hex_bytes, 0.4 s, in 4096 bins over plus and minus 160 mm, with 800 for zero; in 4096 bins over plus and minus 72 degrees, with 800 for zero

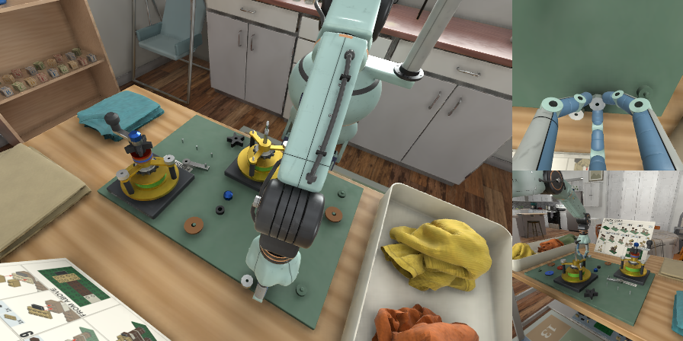R 63 523 170, 0 100 0, 58 0 -82, 19, tips 0 -18 146, 15 8 146, -15 9 146. Base. Camera 553, 6 75 66, 100 -8 0

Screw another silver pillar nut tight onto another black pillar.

8307A26248008007F2F8B800800800800800800800800800800800800
